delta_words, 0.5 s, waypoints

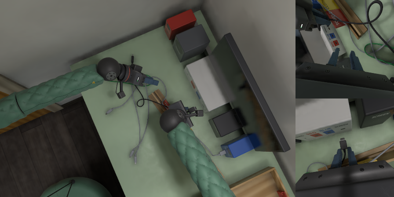R 186 1267 143, 39 89 25, 44 6 -90, 18. L 42 1238 268, 81 58 -9, -49 75 44, 34. Base. Camera 2133, 2 99 16, 100 -2 0

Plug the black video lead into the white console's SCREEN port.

R right 24 down 18 away 5 tipnear 3 cw 2 tipright 2 close 18 L right 0 B500500500
